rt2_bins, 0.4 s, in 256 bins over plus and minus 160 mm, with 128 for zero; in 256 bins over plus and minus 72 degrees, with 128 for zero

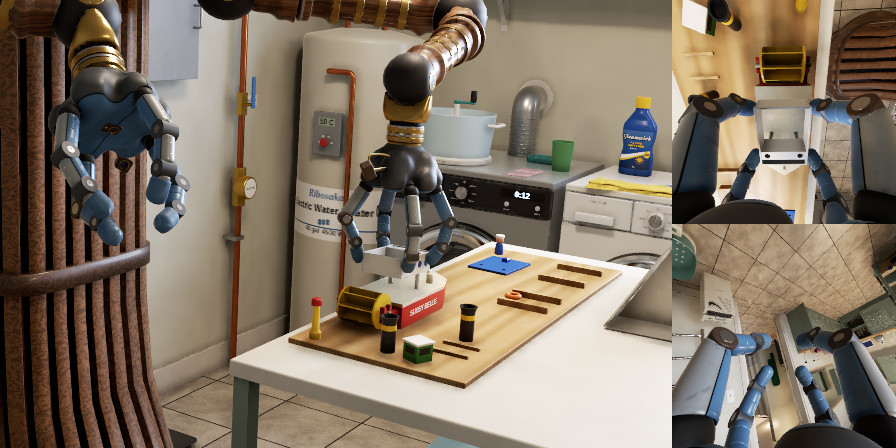R 566 -543 278, 63 -39 -67, 74 3 68, 56, tips 0 -38 179, 38 0 179, 0 38 179, -38 0 179. L 558 88 111, 1 -4 -100, -73 -68 2, 100, tips 0 60 178, 60 -3 178, 3 -59 178, -59 2 178. Base. Camera 1259 -1305 498, -49 84 -22, 86 52 6

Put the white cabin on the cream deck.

0 128 128 128 128 128 128 182 128 128 128 128 128 128 128 128 128 128 128 128 128 128 121 128 128 128 145 128 128 128 128 128 128 128 128 128 128 128 128 128 128 128
